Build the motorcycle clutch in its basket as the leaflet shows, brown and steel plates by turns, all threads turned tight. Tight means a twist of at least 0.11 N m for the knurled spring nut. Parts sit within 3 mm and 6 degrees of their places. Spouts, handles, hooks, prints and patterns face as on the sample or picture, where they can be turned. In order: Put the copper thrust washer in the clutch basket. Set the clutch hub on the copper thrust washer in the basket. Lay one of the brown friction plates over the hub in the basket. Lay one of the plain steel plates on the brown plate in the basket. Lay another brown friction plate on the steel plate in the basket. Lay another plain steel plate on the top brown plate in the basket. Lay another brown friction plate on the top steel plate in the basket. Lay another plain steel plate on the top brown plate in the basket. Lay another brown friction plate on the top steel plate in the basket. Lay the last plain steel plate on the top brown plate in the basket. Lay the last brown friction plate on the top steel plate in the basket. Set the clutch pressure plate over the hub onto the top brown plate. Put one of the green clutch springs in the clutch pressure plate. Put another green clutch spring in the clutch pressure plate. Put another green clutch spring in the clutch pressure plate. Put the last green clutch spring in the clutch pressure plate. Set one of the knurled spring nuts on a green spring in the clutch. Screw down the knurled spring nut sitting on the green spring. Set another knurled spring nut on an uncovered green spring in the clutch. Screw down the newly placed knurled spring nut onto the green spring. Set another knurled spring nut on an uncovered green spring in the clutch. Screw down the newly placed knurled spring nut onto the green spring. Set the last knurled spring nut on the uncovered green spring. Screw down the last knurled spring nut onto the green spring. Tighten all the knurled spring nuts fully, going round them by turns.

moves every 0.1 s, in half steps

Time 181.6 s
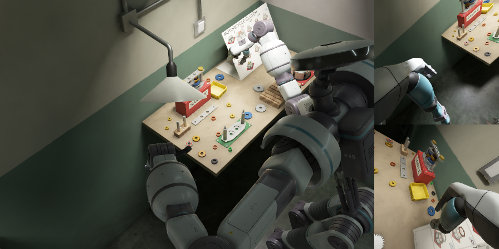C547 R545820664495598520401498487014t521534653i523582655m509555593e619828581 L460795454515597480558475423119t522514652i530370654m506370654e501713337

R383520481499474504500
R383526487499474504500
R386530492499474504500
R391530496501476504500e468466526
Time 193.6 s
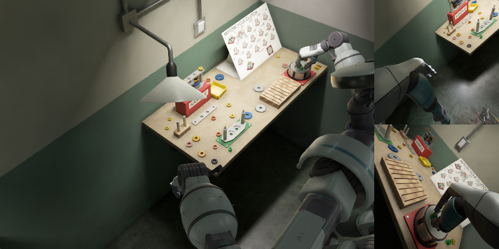C547 R640832667491597523403486520010t520537653i524579655m509555580e701827557 L486795432515597480558475423119t522514652i530370654m506370654e527713316

Rt501500500m500500507
Rm500500504
Rm500498505
Rm500498505
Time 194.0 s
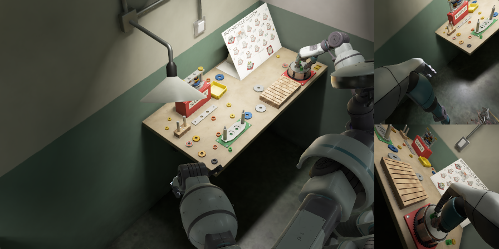C547 R640832667491597523403486520009t521537653i524579655m509554587e701827557 L486795432515597480558475423119t522514652i530370654m506370654e527713316

hold
R500498500t500499500i499501500m500500503
R500484500t500497500i499503500m499501502
R498470493
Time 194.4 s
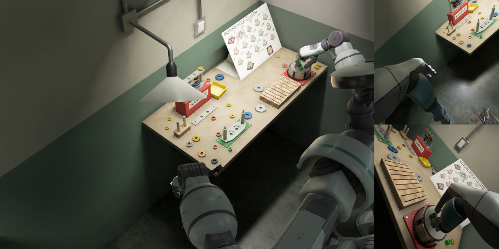C547 R640830667491597523403486520011t521536653i523581655m509553592e702827557 L486795432515597480558475423119t522514652i530370654m506370654e527713316

R488472461m500501502e500510485
R476482423498500499500e499528460
R466490395496500499500e502538442
R461494383496500499500e504540435
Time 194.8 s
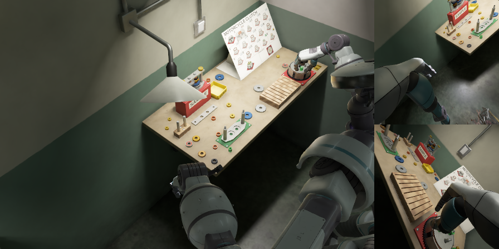C547 R634826650491597522403487520013t521534653i523582655m509554593e702831550 L486795432515597480558475423119t522514652i530370654m506370654e527713316

R460500378496500499500e503538430
R462500379496500499500e501536432
R459498380496500499500e498532435
R455500379494500498500e495528438
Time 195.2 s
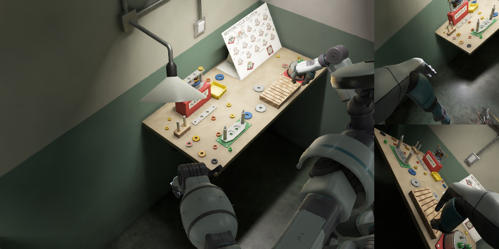C547 R626826624493598521403488521013t521534653i523582655m509554593e702839535 L486795432515597480558475423119t522514652i530370654m506370654e527713316

R449500381492498498500e489524443
R444500384492498500500e483522449
R436500388490500497500e476522460
R431502391490500497500e469520468
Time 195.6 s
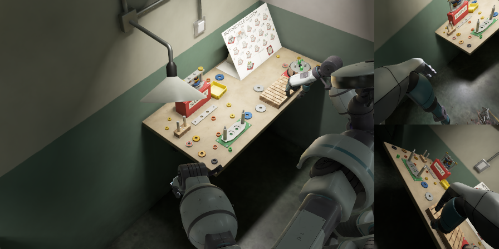C547 R613826599495599516403491522013t521534653i523582655m509554593e699844524 L486795432515597480558475423119t522514652i530370654m506370654e527713316

R425500398490498497500e459518476
R422500401488498497500e449516481
R414500407488500497500e442514485
R409506410488500497500e435516486
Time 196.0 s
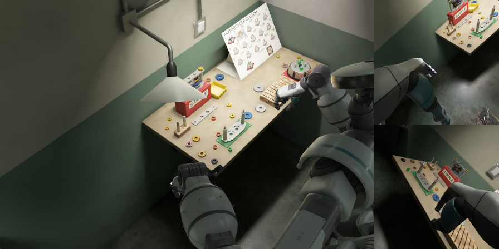C547 R596826577497600509403495522013t521534653i523582655m509554593e689848519 L486795432515597480558475423119t522514652i530370654m506370654e527713316

R406510415490500497500e433514487
R402512420492500498500e458504509
R398516427492498500500e459500513
R396522435494498500500e458498517
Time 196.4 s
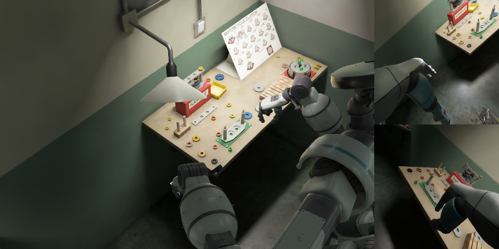C547 R574829560500600503402499522013t521534653i523582655m509554593e677849520 L486795432515597480558475423119t522514652i530370654m506370654e527713316

R393526438496500501500e453498518
R389526443498500501500e447498512
R389528443498500501500e446494520
R389528445498500501500e450486536
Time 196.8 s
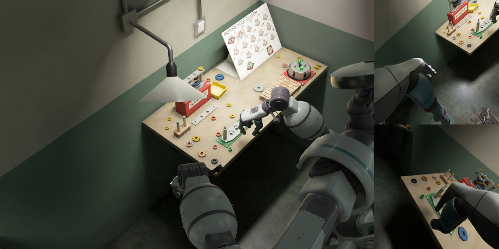C547 R551835547501600502403501523013t521534653i523582655m509554593e665848524 L486795432515597480558475423119t522514652i530370654m506370654e527713316

R394530449e448486531
R403528454497498503500e447486526
R425522464e461486528
R450514477498500501500e474490518
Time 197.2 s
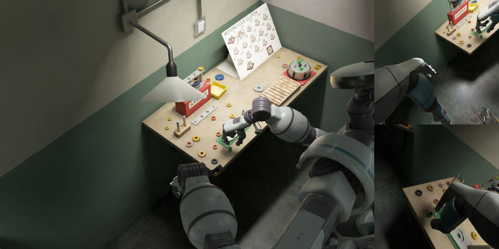C547 R532840538501600501402501522013t521534653i523582655m509554593e654845531 L485795432515597480558475423119t522514652i530370654m506370654e527713316

R476506489e486496504
hold
hold
hold
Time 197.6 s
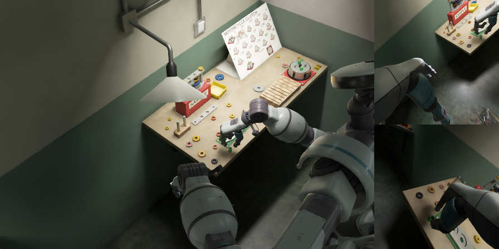C547 R530841537501600500403501522013t521534653i523582655m509554593e652845532 L486795432515597480558475423119t522514652i530370654m506370654e527713316

hold
hold
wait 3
R498520501
R497536503
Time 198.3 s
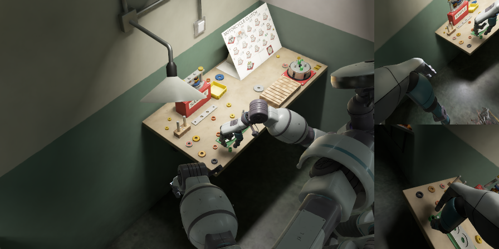C547 R530843537501600500402501522013t521534653i523582655m509554593e653845531 L486795432515597480558475423119t522514652i530370654m506370654e527713316

R498538501
R499528502
R500516500
hold
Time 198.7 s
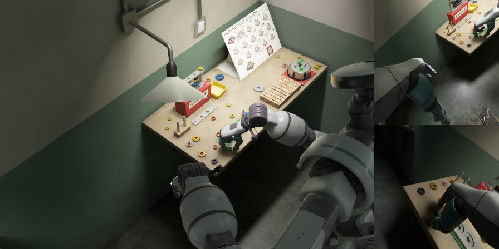C547 R530848538501600500402501522013t521534653i523582655m509554593e656846530 L486795432515597480558475423119t522514652i530370654m506370654e527713316

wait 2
Rt501504500i501495500
Rt501506500i501494500
Ri501494500
Rt500505500i501494500
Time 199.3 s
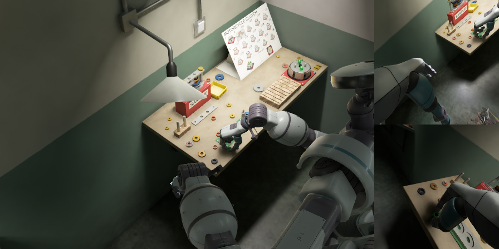C547 R530848538501600500402501522006t522539653i524577655m509554593e656846530 L486795432515597480558475423119t522514652i530370654m506370654e527713316

Rt500504500i501494500
Rt499500500i500498500
R500502500t500504498i500496498m500500498
R500502500t501508497i501493497m500499496
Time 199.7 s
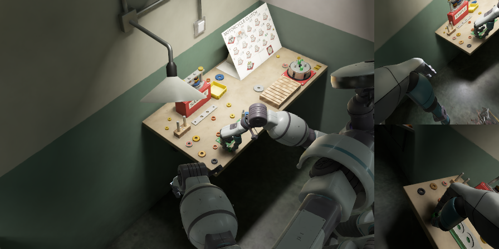C547 R530848538501600500402501522004t521540653i524574655m509554593e656846530 L486795432515597480558475423119t522514652i530370654m506370654e527713316

Rt501510497i501491497
Rm500500496
Rt501508498m500500496
Rm500500496
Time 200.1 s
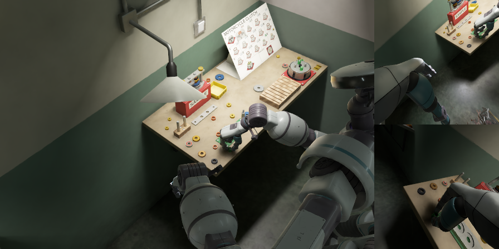C547 R530848538501600500402501522002t521541653i524574655m509554588e656846530 L486795432515597480558475423119t522514652i530370654m506370654e527713316

Rm500500496
hold
Rm500500496
R500492500
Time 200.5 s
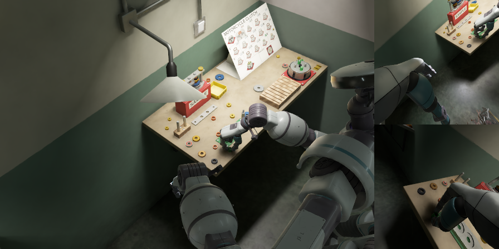C547 R530848538501600500402501522002t521541653i524574655m509554583e656846530 L486795432515597480558475423119t522514652i530370654m506370654e527713316

R500478500m500500496
R518462501499504502500
R551450504500508500500
R581442508500514500500t502509498m500502499
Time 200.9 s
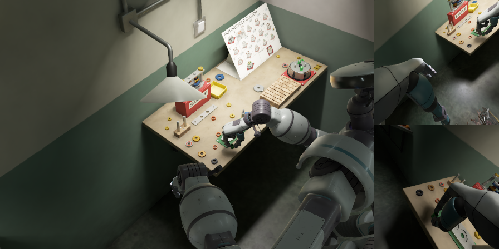C547 R535841538500600500403500525003t521541653i524574655m509554580e657846531 L485795432515597480558475423119t522514652i530370654m506370654e527713316

R598438513500518500500
R606442522501520498500
R607450533501522498500
R605460549499524498500
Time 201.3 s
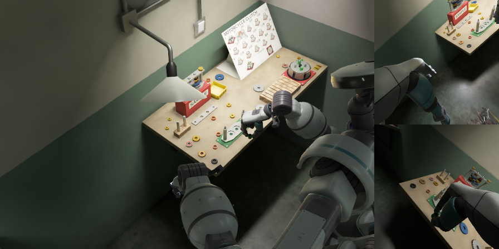C547 R557829543499600500408499539003t521541653i524574655m509556579e669846532 L486795432515597480558475423119t522514652i530370654m506370654e527712316

R600470566499528498500
R592480580499528498500
R584488591501528498500
R580494598501530496500
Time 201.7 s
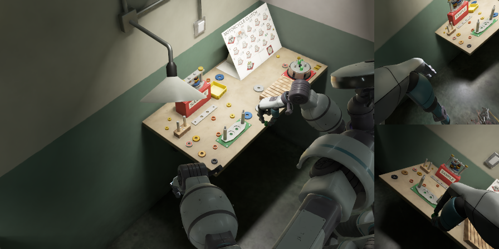C547 R576824559499600499418499557003t521541653i524574655m509556579e683844533 L486795432515597480558475423119t522514652i530370654m506370654e527712316

R577500601501530496500
R575502602501530498500
R575502602501530498500
R575500602501528498500
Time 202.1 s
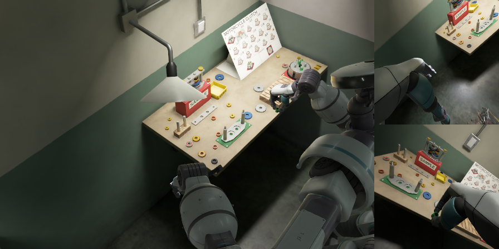C547 R593824580500600499432501573003t521541653i524574655m509556579e694841535 L486795432515597480558475423119t522514652i530370654m506370654e527712316

R575500602502528499500
R572500606502528499500e527490508
R567502608501526498500
R562502611501524498500
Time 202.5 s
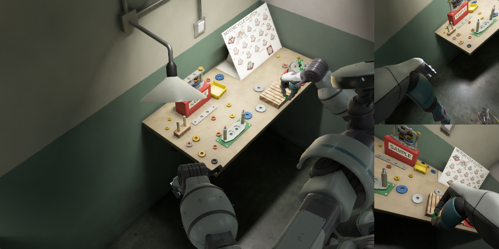C547 R608824602500600498447501585003t521541653i524574655m509556579e700839537 L486795432515597480558475423119t522514652i530370654m506370654e527713316

R557502614502520499500
R552502617502516499500
R545502619502514499500
R540502622502512501500
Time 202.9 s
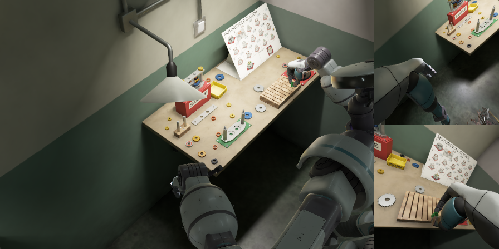C547 R619824627500600499459501591003t521541653i524574655m509556579e702834545 L486795432515597480558475423119t522514652i530370654m506370654e527713316

R536504623502512501500
R534502622502510499500
R532502621502508499500
R532502619502508501500
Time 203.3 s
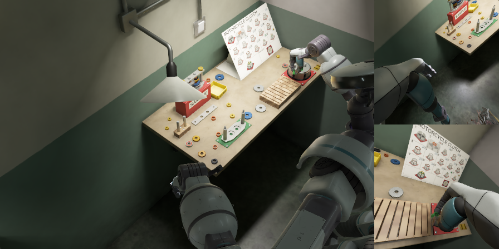C547 R626825653501600498465502594003t521541653i524574655m509556579e700828556 L486795432515597480558475423119t522514652i530370654m506370654e527713316

R532502615502508501500
R527502595504508501500
R518502568504506501500
R511500541
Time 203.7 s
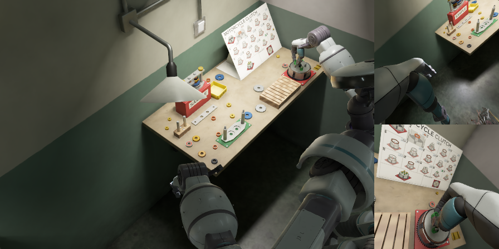C547 R632825673500600498470502595003t521541653i524574655m509556579e697822565 L486795432515597480558475423119t522514652i530370654m506370654e527713316

hold
R501500504
hold
hold
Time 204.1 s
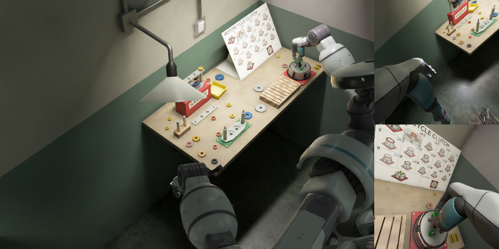C547 R632825675500600499470501595003t522541653i524574655m509556579e697821566 L486795432515597480558475423119t522514652i530370654m506370654e527713316

hold
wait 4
R501508498502502501500
R503516497506502502500
R503520497
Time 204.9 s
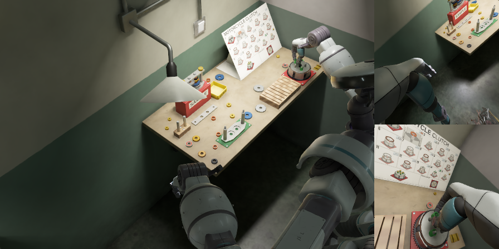C547 R632827675499600501471499596003t522541653i524574655m509556579e698823564 L486795432515597480558475423119t522514652i530370654m506370654e527713316

R501518498
R500518500
R500520500
R500520500
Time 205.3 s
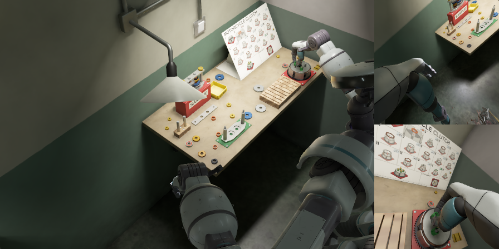C547 R633831674499600502471498596003t522541653i524574655m509556579e698824562 L486795432515597480558475423119t522514652i530370654m506370654e527713316

R500518500
R500512500
hold
hold
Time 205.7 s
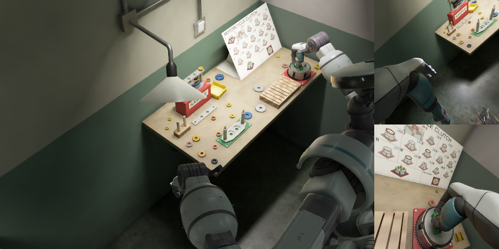C547 R633834674499600502471498596003t522541653i524574655m509556579e698825561 L486795432515597480558475423119t522514652i530370654m506370654e527713316

hold
Rt501504499i500496499
Rt500501500i500499500
Rt500499500i500501500
Rt500499500
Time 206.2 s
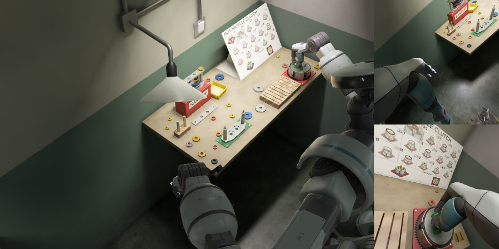C547 R633834674499600502471498596005t521540653i524575655m509556579e698825561 L486795432515597480558475423119t522514652i530370654m506370654e527713316

Rt500499500i500501500
Rt500499500
Rt500497500i499503500
Rt500498500
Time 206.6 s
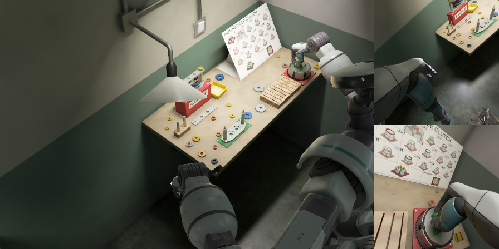C547 R633834674499600502471498596008t521538653i523577655m509556579e698825561 L486795432515597480558475423119t522514652i530370654m506370654e527713316

Rm500500502
Rm500498505
Rm500499509
Rm500500506
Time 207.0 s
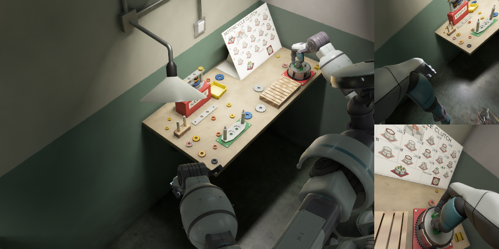C547 R633834674499600502471498596009t521537653i523579655m509554586e698825561 L486795432515597480558475423119t522514652i530370654m506370654e527713316

Rm500500503
Rm499500503
hold
R500492500t500497500i500503499
R500476500t500496500m500500503
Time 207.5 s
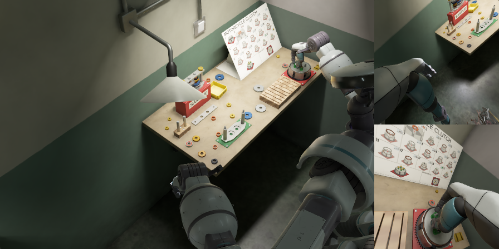C547 R633832674499600502471498596011t521536653i523580655m508554590e698825561 L486795432515597480558475423119t522514652i530370654m506370654e527713316

R510466517501488498500
R528466548502470492500m500500503
R545478577505456489500e528438556
R556494595506450487500e523432559
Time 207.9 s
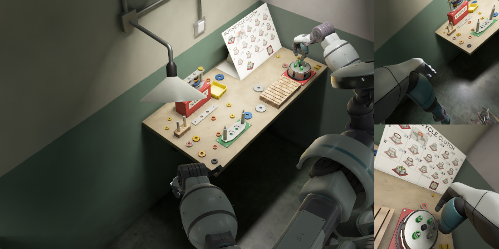C547 R639827686505600505449499586014t521534653i523582654m508554593e702816569 L486795432515597480558475423119t522514652i530370654m506370654e527712316

R557522593506452487500
R546554578505460491500
R532570555504472493500
R520562533503484497500
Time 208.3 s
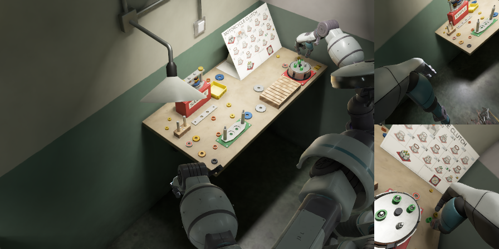C547 R649838701510599509428501570014t521534653i523582654m508554593e703806578 L486795432515597480558475423119t522514652i530370654m506370654e527713316

R508540515502492499500
R503518503
hold
R500502500
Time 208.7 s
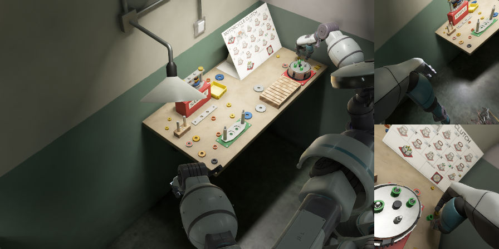C547 R649841702510599510427501568014t521534653i523582654m508554593e703806578 L486795432515597480558475423119t522514652i530370654m506370654e527713316

hold
hold
hold
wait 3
R498518499
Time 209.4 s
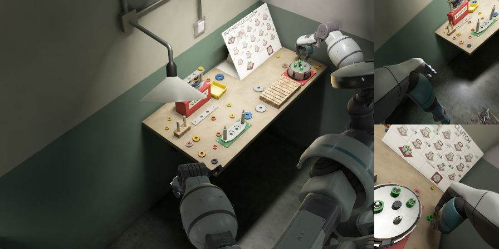C547 R649841702510599510427501568014t521534653i523582654m508554593e703806578 L486795432515597480558475423119t522514652i530370654m506370654e527713316

R498534499
R498538499
R500526500
R500514500
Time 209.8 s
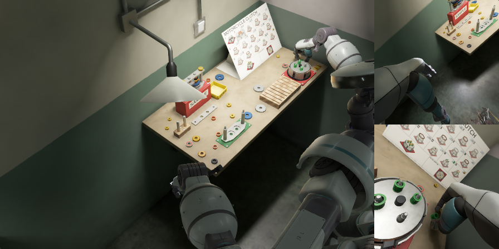C547 R649848702510599509427501568014t521534653i523582654m508554593e702808577 L486795432515597480558475423119t522514652i530370654m506370654e527713316

hold
hold
Rt500502500
Rt500505500i500497500
hold
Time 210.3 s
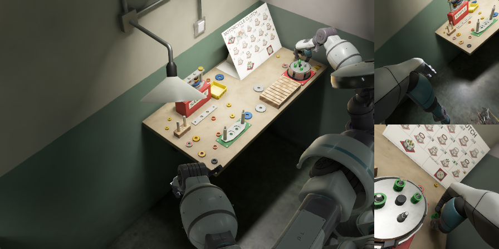C547 R649849702510599510427501568011t521536653i523581654m508554593e701808577 L486795432515597480558475423119t522514652i530370654m506370654e527713316

Rt500504500
Rt500504500i500497500
Rt500504500
Rt500504500i500497500
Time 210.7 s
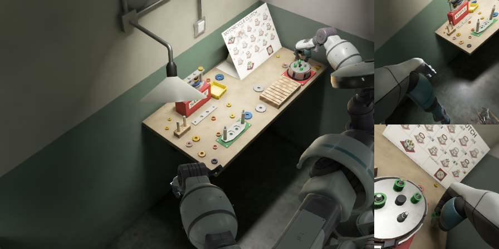C547 R649849702510599510427501568005t521541653i523578654m508554593e701808577 L486795432515597480558475423119t522514652i530370654m506370654e527713316

Rt500504500i500497500
Rt500499500i500501500
Rt500502499i500498499m500500499
Rt501506498i501494498m500500496
Rt501509497i501492498
